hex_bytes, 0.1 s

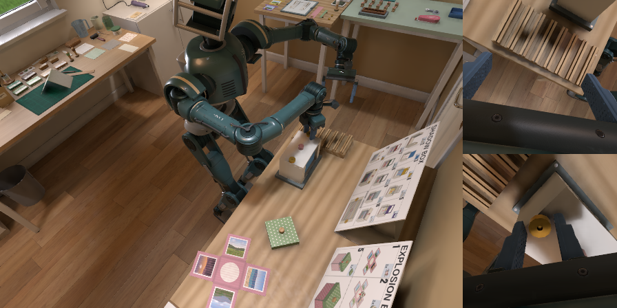R 216 869 792, 0 100 0, 38 0 -93, 35. L 352 831 948, -18 82 -54, -94 1 33, 110. Base. Camera 1011, -9 77 63, 99 12 0

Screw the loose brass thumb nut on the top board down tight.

8008008007FE801564AF5800800800800800800006800800800
